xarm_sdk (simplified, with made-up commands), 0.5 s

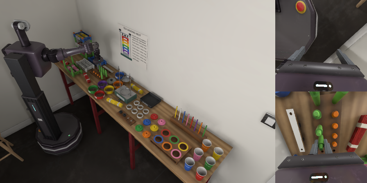R 501 -430 865, 0 0 -100, -82 58 0, 19. L 74 293 393, 0 0 -100, 0 100 0, 110. Base. Camera -1198 -1250 2101, 73 16 -66, 21 -98 0
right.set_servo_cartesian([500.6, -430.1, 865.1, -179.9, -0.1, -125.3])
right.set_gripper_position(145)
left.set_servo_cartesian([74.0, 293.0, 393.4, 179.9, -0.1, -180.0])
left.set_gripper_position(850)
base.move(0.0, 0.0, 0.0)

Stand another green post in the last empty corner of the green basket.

right.set_servo_cartesian([497.0, -409.0, 906.1, -179.8, -0.1, -125.2])
right.set_gripper_position(0)
left.set_servo_cartesian([73.9, 293.2, 393.3, 180.0, 0.0, -180.0])
